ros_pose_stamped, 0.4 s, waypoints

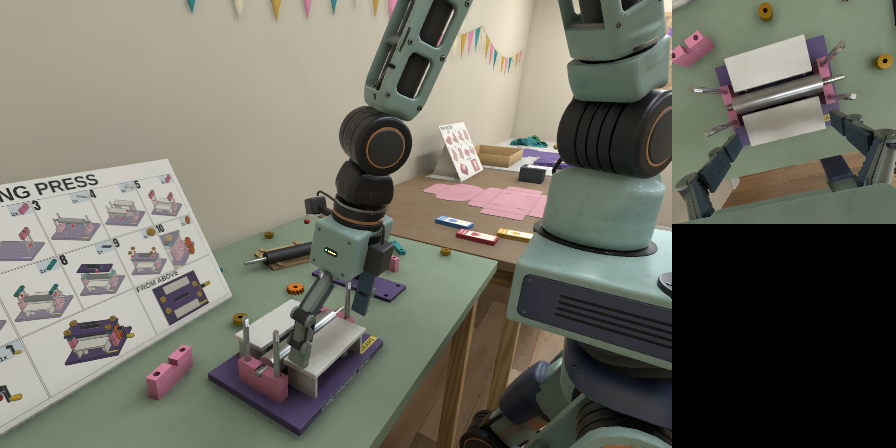R 305 249 875, 17 1 -98, 1 -100 0, 138. Base. Camera 43 638 1203, 53 -79 -33, -83 -56 3
pose: {position: {x: 0.3051, y: 0.2493, z: 0.8747}, orientation: {x: -0.996, y: -0.003, z: -0.087, w: 0.002}}
gripper: {position: 0.1380}
base: {forward: 0.0000, left: 0.0000, turn_left: 0.000}

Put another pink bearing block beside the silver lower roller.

pose: {position: {x: 0.3112, y: 0.2537, z: 0.9519}, orientation: {x: -0.996, y: 0.028, z: -0.081, w: 0.000}}
gripper: {position: 0.0980}
base: {forward: 0.0000, left: 0.0001, turn_left: 0.000}
